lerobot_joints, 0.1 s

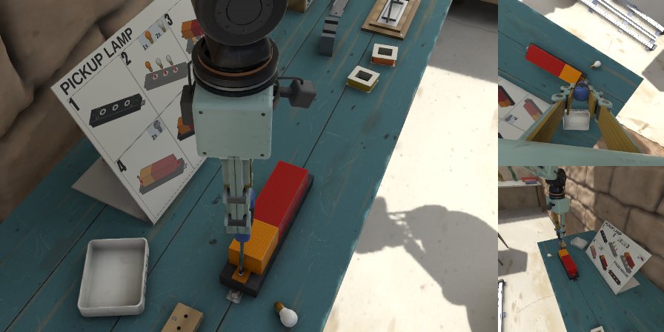R joints -39 61 58 0 62 -164, 827 640 206, -1 0 -100, -38 92 0, 30. Torso joints 243. Camera 623 1046 801, 28 -60 -75, -90 -43 0
{"j1.pos": -38.7, "j2.pos": 60.7, "j3.pos": 57.7, "j4.pos": 0.1, "j5.pos": 61.8, "j6.pos": -163.7, "grip.pos": 17, "t1.pos": 242.6}

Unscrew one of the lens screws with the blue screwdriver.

{"j1.pos": -38.6, "j2.pos": 59.3, "j3.pos": 57.8, "j4.pos": 0.1, "j5.pos": 63.1, "j6.pos": -162.8, "grip.pos": 0, "t1.pos": 242.8}
